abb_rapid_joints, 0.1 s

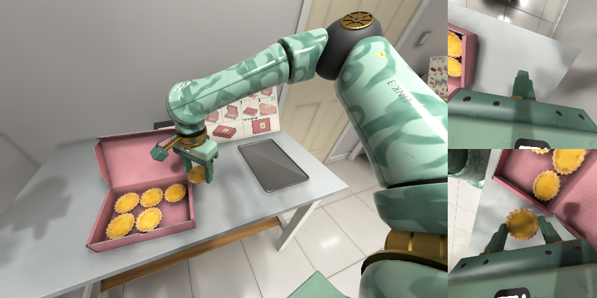R joints 132 26 -119 108 135 -83 154, 476 -109 121, 0 -1 -100, 86 52 0, 63. L joints -34 128 39 105 136 -85 57, 500 328 122, 0 0 -100, 9 100 0, 0. Torso joints 231. Base. Head -28 40. Camera 189 -40 454, 68 -36 -64, -47 -88 0
T_ROB_R: MoveAbsJ [132.4,26.4,-118.6,108.0,135.3,-82.8,153.6], vmax, fine, tool0;
T_ROB_R: g_MoveTo 62.6;
T_ROB_L: MoveAbsJ [-33.8,127.8,39.3,105.1,136.3,-84.5,57.1], vmax, fine, tool0;
T_ROB_L: g_MoveTo 0.0;
Set_torso [230.7];
Set_base [0.0,0.0,0.0];
Set_head [-27.9,40.1];

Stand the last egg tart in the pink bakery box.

T_ROB_R: MoveAbsJ [131.5,16.1,-116.5,105.6,136.0,-79.4,159.5], vmax, fine, tool0;
T_ROB_R: g_MoveTo 61.7;
T_ROB_L: MoveAbsJ [-33.8,127.7,39.3,105.1,136.3,-84.5,57.0], vmax, fine, tool0;
T_ROB_L: g_MoveTo 0.4;
Set_base [0.0,-0.1,0.0];
